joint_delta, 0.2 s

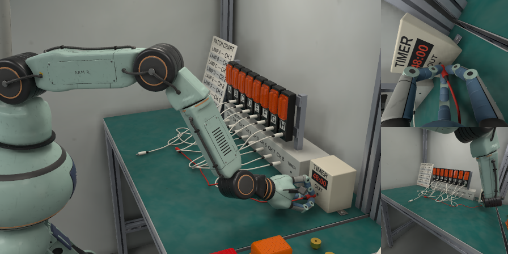R joints 34 71 75 131 49 25, 671 -319 33, 92 3 -39, -39 -2 -92, 6, tips 0 -13 142, 7 6 146, -9 5 146. Torso joints 280. Base. Camera 23 -1136 681, 32 86 -40, 94 -35 -2

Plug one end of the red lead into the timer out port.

R498504490498495505513t500518489i471483476m530485476 B500500500
